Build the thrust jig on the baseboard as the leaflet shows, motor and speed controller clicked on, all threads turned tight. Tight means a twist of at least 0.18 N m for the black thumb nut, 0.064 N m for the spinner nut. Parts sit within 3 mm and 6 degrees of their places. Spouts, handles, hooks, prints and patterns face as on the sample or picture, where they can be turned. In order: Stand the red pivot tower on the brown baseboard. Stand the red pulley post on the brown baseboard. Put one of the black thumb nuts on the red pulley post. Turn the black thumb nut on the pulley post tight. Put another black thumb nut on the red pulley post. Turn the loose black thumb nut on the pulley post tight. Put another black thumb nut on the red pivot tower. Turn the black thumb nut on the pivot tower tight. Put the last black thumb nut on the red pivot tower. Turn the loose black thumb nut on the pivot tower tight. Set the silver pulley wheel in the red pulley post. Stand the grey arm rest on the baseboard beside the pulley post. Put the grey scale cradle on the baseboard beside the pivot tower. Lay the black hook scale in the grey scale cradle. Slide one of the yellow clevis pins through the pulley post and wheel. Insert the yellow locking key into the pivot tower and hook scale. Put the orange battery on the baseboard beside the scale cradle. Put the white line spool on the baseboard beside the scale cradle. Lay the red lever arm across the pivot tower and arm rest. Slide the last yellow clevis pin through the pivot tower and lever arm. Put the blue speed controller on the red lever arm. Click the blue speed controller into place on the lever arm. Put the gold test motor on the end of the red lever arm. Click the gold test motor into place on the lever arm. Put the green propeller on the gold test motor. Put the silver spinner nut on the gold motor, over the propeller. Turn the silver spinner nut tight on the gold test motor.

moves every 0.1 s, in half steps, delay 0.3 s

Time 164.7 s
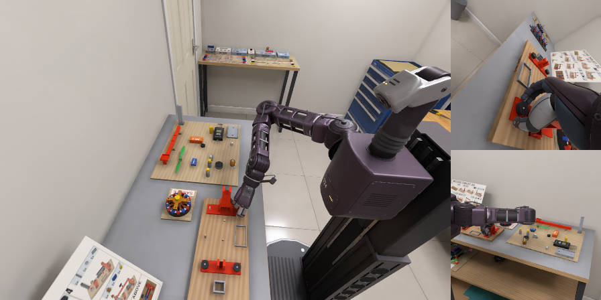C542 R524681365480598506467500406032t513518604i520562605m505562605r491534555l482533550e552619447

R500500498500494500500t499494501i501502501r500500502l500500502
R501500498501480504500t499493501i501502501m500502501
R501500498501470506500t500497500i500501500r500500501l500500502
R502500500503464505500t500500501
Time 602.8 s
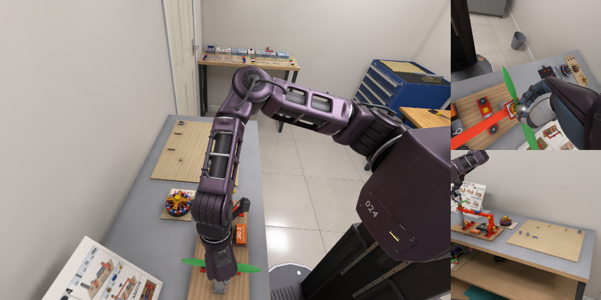C542 R504635299489594533529535411013t513527604i520552605m505554605r492535550l482534545e516553359

R498498500500586500500e502498510
R498498500500586500500
R498500500500584502500e500506506
R500500500500570502500
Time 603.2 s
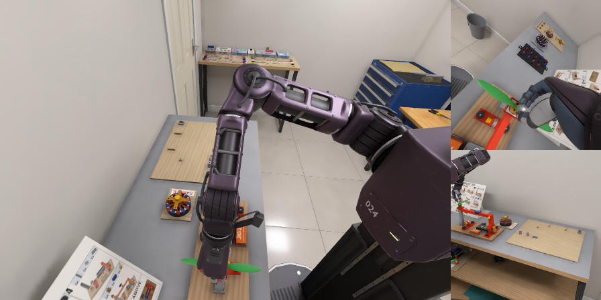C542 R503635299509594533477534409013t513527604i520552605m505554605r492535549l482534544e516553362

R500500500500552500500
R502500500500530500500
hold
hold
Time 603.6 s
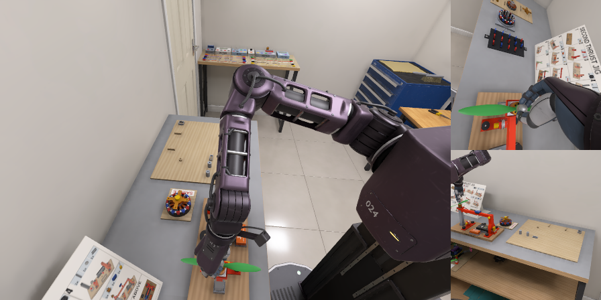C542 R503635299523594525435534432013t513528604i520552605m505554605r492535549l482534544e516554363

hold
Rt500502500m500498500
Rt499500500i500499500m500499500
Rt500498500i500502500m500502500
Rt500497500i500504500m500504500
Rt500497500
R502498500m500501500
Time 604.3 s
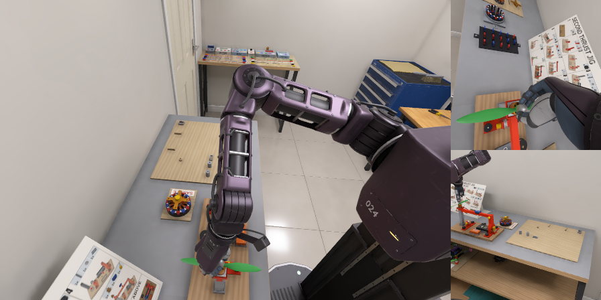C542 R503635299526594523429534438014t513527604i520552605m505554605r492535549l482534544e516553363

Rt500497500i500502500r500499502l500500501
Rr500499504l500500503
R503498497499488502500t500497500i500502500m500501500l500499503
R505496497493466506500m500501500r500500503l500500501
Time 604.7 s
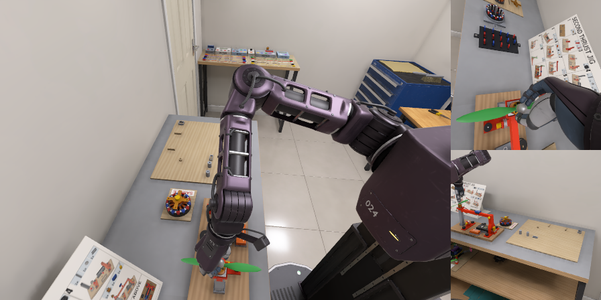C542 R503635299526594523429534438020t512524604i520556605m505558605r492535549l482534544e516553363

R506496499488448509500l500500501
R506496500486442510500r500500502l500500501
R506498500485440508500e507506529
R506500499485440506500l500500501
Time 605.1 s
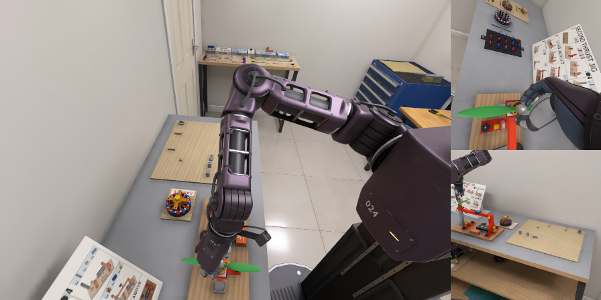C542 R503634299520595523438531428024t512521604i520558605m505558605r492534553l482533547e517554364

R504500499483440506500r500499501l501499502
R504502501483442504500
R502500501482440502500
R502502501484440500500
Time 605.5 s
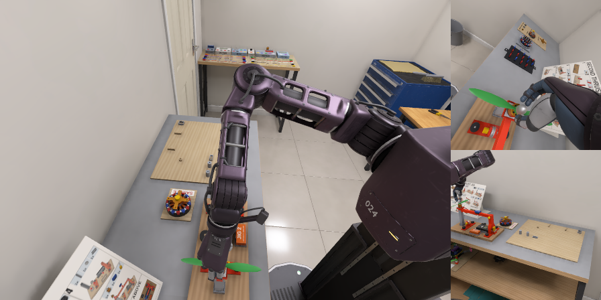C542 R504634299506598519471520406025t512521604i520558605m505558605r492534555l482533548e518556370

R502502501484438500500
R502506501483438498500
R504506499487452497500
R504504499493474498500
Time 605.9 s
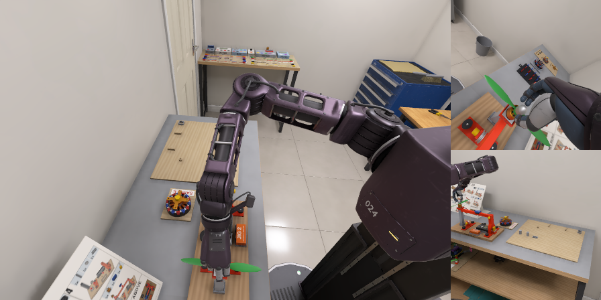C542 R503635299500600508510508401025t512521604i520558605m505558605r492533555l482532550e519564376

hold
hold
hold
hold
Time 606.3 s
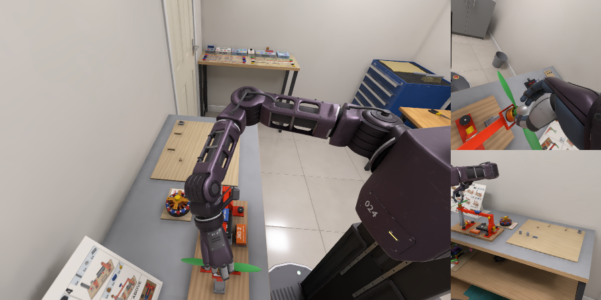C542 R504636299500600500536500407025t512521604i520558605m505558605r492533555l482532550e519573377

R500500500499500502500t500503501i500497501m500496501
R498500500
Rt500504500i500496500m500495500
Rt500505500i500495500m500495500
Rt500503499i500497499m500498499
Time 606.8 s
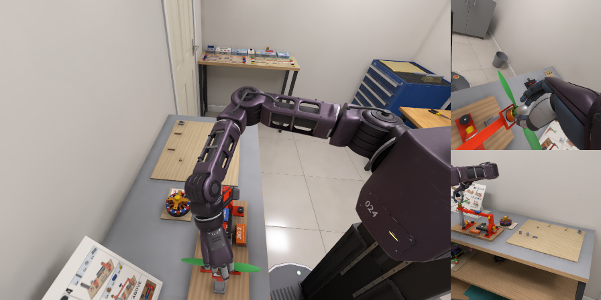C542 R503636299500600500536500407022t512522604i520557605m505557606r492533555l482532550e519573377

Rt501507498i500496499m500496498r500500499l500501499
Rt501509497i499496498m499495497r500500497l500500498
Rt501507498i499497499m500496498l501500498
Rt501507498m500496498l501500498
Rr500500498l501500498
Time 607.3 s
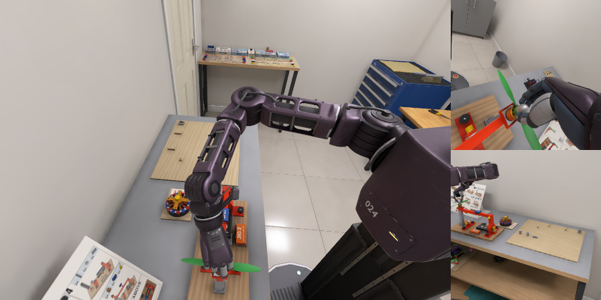C542 R503636299499600500536500407013t513526604i520552605m506553605r492533555l482532550e519573378

Rt500508498i500496499m500495498r500500498l500500498
Rr500500498l500500498
hold
R503498497500508500500m499495499r500500498l500501498
R503498497500524500500e502482510
R502498500500538500500
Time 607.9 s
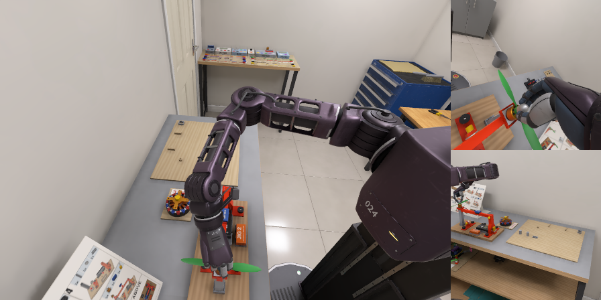C542 R503636300500600500536500407012t513527604i520551605m506552605r492533551l483533546e519573378

R502498500500542500500t501509497m500494498r500501499l500501499
R504500499500542500500
R502500500500542500500
R502498500500544500500t501508498r499501499l500501499
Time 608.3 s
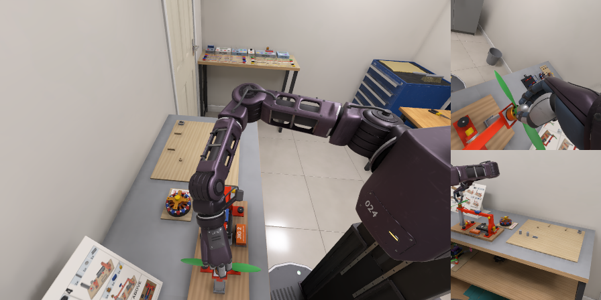C542 R503636299500600500523500403012t512527604i520550605m505552606r492533549l482534544e520570379

R501498498500544500500
R504498499500542500500e503488503
R502500500500542500500r500501499
R502500500500544500500
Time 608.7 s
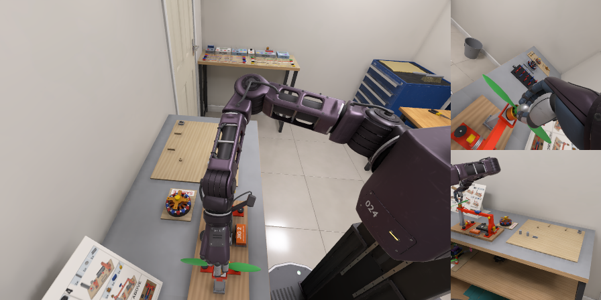C542 R503636300500600500494500400011t512528604i520550605m505553606r492534548l482535543e521565381

R502500500500544500500t501509497i499496499r500501499
R502498500500536500500t502510497i499495499m500492497
R500498500500520500500t502512496i499494498
Rm499491496
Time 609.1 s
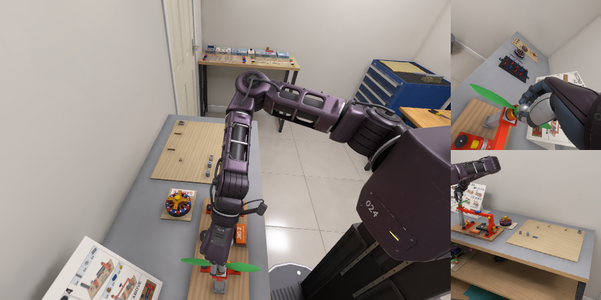C542 R503636299500600500467500406011t512528604i520551605m505553606r491535547l482535542e521564382

R502500500
hold
Rt501510497i499495499m500493497
Rt500504499i499498499m500497499
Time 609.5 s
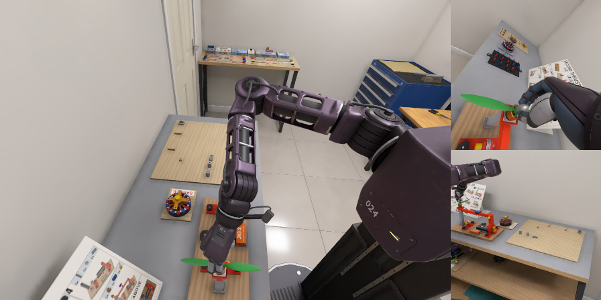C542 R503636299500600500452500412011t513528604i520550605m506553606r491536547l482535542e521568383

Rt500499500i500501500m500501500
Rt500497500i500503500m500503500
Rt500495500i500504500m500504500
Ri500504500m500504500
hold
Rr500500501l500500501
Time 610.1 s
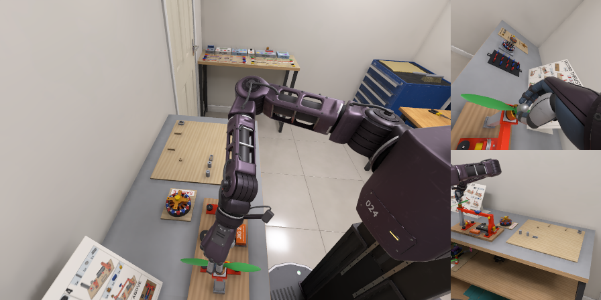C542 R503636300500600500452500412015t513526604i520553605m505555606r491536547l482535542e521568383

R503500497500498500500t500498500i500501500r500499503l500499503
R503500497500480500500i500501500r500497504l501497503
R503500497500456500500i500501500r500499505l500499503
R501498498500440500500i500501500r500500503
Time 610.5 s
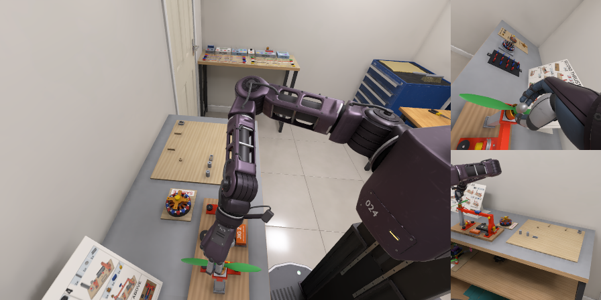C542 R503636300500600500452500412022t513523604i520556605m505558606r492536547l482535543e521568383

R500498498500436500500r500500502l500500502
R500498498500438502500r500500502
R501498498500436500500
R504498499498434500500r500500502l500500501
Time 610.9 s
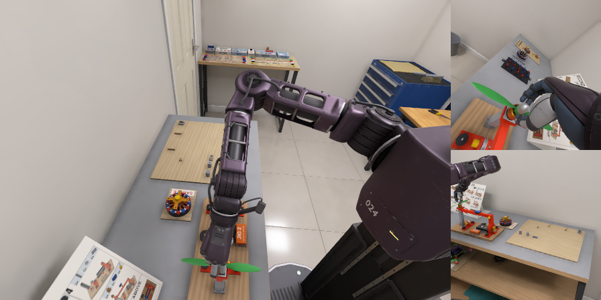C542 R503636300500600500479500402024t512521604i520557605m505558606r492534552l482534546e521563381

R503498497498436500500l500500501
R505500497500454500500l500500501
R503500497500478500500r500500501l500500501
Rl501500501
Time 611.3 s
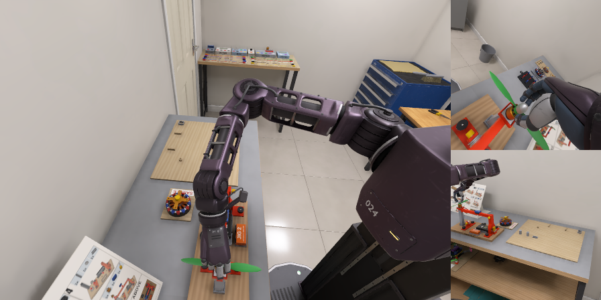C542 R503636300500600500522500402024t512521604i520558605m505558606r492534554l482533548e520568379

R502498500
Rl501500501
Rl500500501
hold
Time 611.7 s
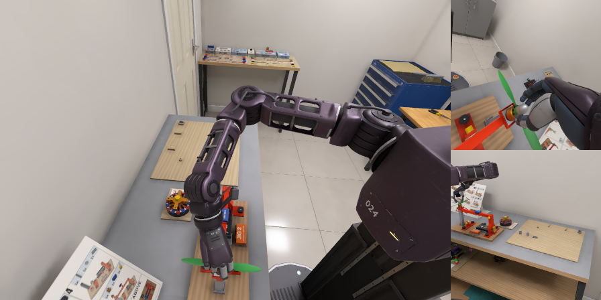C542 R503636299500600499536499407024t512521604i520558605m505558606r492534555l482533549e519572377

Rt500503500i500496500m500494499
R503500497
R503500497502500501500i500496500m500494499
Rt500503501i500496500m500496500
R501500498
Rt500503500m500501500
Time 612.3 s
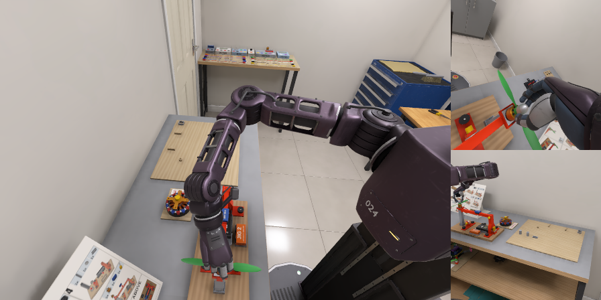C542 R503636299500600499536499407019t512523604i520555605m505554605r492534556l482533550e519572377

Ri499499500m500499499
Rt501505498i499498499m500497498r500500498l500500498
hold
Rt500506498i499497499m500496499r500500497l501500498
Rt500507498i499496499l501501498
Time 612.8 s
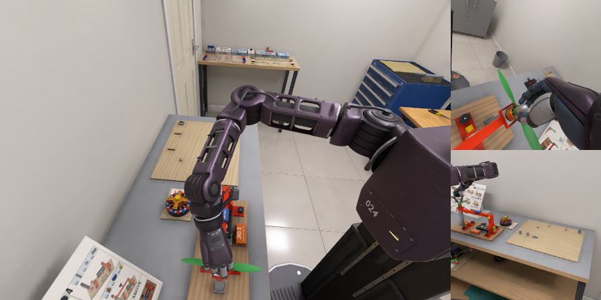C542 R503636299499600500536500407013t513526605i520552605m505552605r492534556l482533550e519572377

Rt500508498m500496499r500500498
Rt500509498i500495499m500495499r500500498l500500498
R502498500500502500500m500495498r500500498l500500498
R502498500500514500500t501510497i499494498m500494498r500500498
R502500500500528500500r500500498l500500498
R504500499500538500500r500500498
R504498499500542500500t501511496r500501498l500501498e504468509
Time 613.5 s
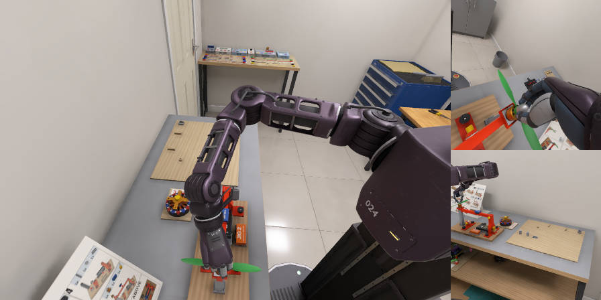C542 R503636299500600500536500407011t513527604i520550605m505551605r492534551l482534546e519572377

R504498499500542500500m500493497
R502498500500542500500t502512496
R502500500500542500500r500501499
R502498500500544500500t503513496i499494498m499492496e505478505
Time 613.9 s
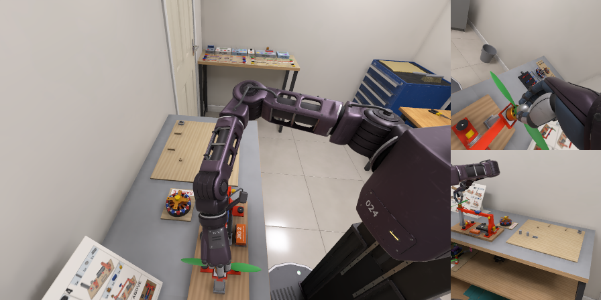C542 R503636299500600500514500401011t512527604i520550605m505551605r492534549l482534544e520568379

R504500499500544500500m499491496
R504500499500544500500t504513496r499501499
R502498500500544500500
R500498500500544500500t506512496
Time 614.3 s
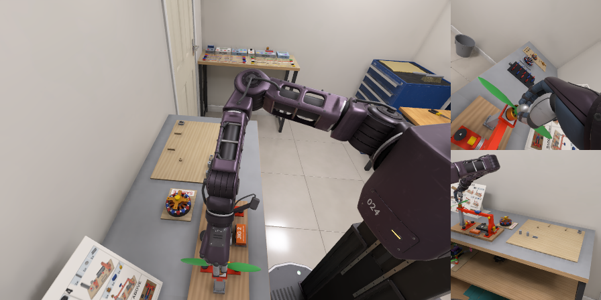C542 R503636299500600500486500401011t510527604i520550605m506552605r492535547l482535543e520562380

R500498500500532500500
hold
hold
hold
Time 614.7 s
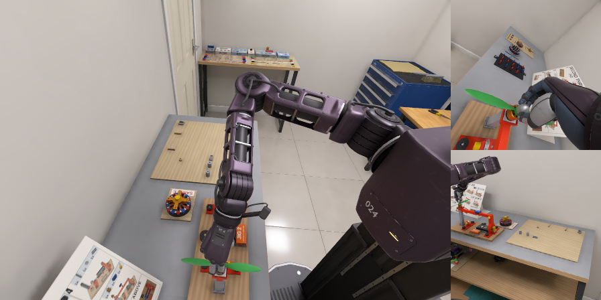C542 R503636299500600500458500409010t510528604i520549605m505552605r491536547l482535543e521565382

Rt502507498i499497499m500494497
Rt500501500i500499500m500499500
Rt500498500i500502500m500501500
Rt500496500i500504500m500503500
Rt500495500i500505500m500504500
Rt500497500
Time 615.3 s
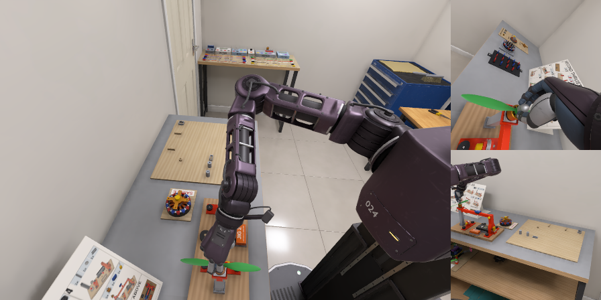C542 R503636299500600500452500412011t512528604i520550605m505553606r491536547l482535543e521567382

Rm500502500
Rt500499500i500502500m500501499r500500501l500500501
Rt500498500i500502500r501497503l501498502
Rt500498501i500502501r500498505l500498504
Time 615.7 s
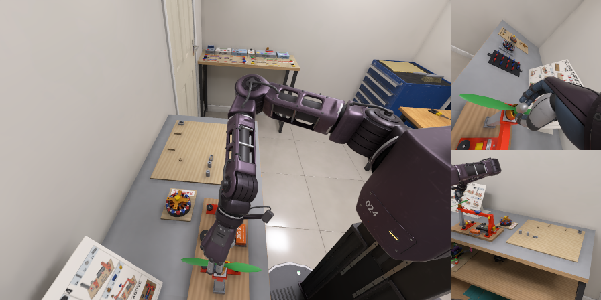C542 R503636300500600500452500412020t512523604i520555605m505558606r491536547l482535543e521566382

R503500497500492500500i500502500r500499503l500499503
R503500497500468500500t501499501r500500502l500500502
R502500500502448500500r500500502l501500501e497466488
R500498498500438502500l501500501e498480492
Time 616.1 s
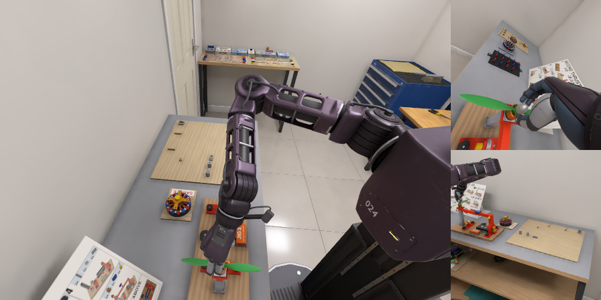C542 R503636300500600500452500412024t512522604i520557605m505558605r492534551l482533546e521566382

R500498498500436502500r500500502l500500501
R501498498500434500500r500500502l500500501
R503498497500434498500l500500501
R503500497498436499500r500500502l500500501
